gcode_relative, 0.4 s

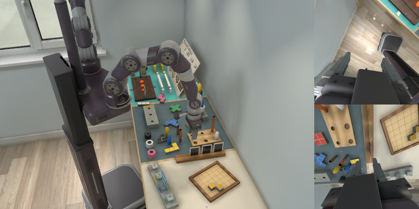R 344 -435 972, -1 1 -100, -28 -96 0, 36. L 173 528 1133, 0 0 -100, 0 -100 0, 94. Base. Camera -338 -1222 1978, 41 68 -61, 84 -54 -4

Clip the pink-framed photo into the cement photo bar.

T1 G91 G1 X13.9 Y5.8 Z-26.3 A0.1 B0.1 C-4.6 S36.2
T2 G91 G1 X0.6 Y0.0 Z-0.1
